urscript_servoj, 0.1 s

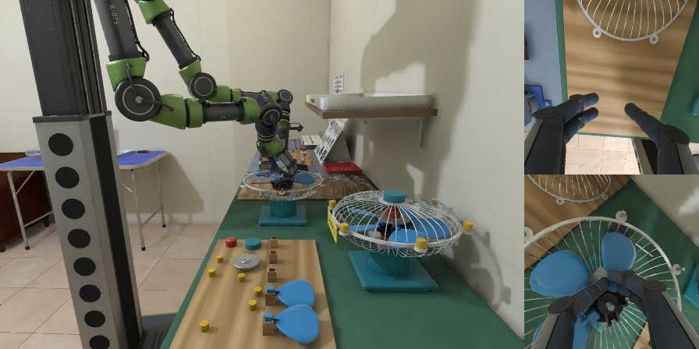R joints -17 0 89 30 -78 58, 522 -49 142, 50 1 -87, 53 -80 30, 1, tips 0 -10 144, 12 3 144, -12 13 148. L joints 13 20 65 37 -101 69, 557 266 143, 0 0 -100, -18 -98 1, 36, tips 0 27 146, 12 -26 146, -12 -26 147. Torso joints 831. Base. Camera 335 -1019 407, 10 96 -25, 99 -11 -3
servoj([-0.2998, 0.0048, 1.5545, 0.5163, -1.3610, 1.0123]) # right
rq_move(254) # right
set_thumb([0.000, -0.010, 0.144]) # right
set_index([0.012, 0.003, 0.144]) # right
set_middle([-0.012, 0.013, 0.148]) # right
servoj([0.2323, 0.3483, 1.1380, 0.6483, -1.7643, 1.1991]) # left
rq_move(183) # left
set_thumb([0.000, 0.027, 0.146]) # left
set_index([0.012, -0.026, 0.146]) # left
set_middle([-0.012, -0.026, 0.147]) # left
set_torso([0.831])
set_base([0.000, 0.000, 0.0000])

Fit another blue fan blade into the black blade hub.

servoj([-0.2951, 0.0043, 1.5677, 0.5146, -1.3741, 1.0162]) # right
rq_move(245) # right
set_thumb([0.000, -0.012, 0.144]) # right
set_index([0.012, 0.006, 0.144]) # right
set_middle([-0.012, 0.016, 0.148]) # right
set_index([0.012, -0.025, 0.146]) # left
set_middle([-0.012, -0.025, 0.147]) # left
set_base([0.000, 0.000, 0.0001])
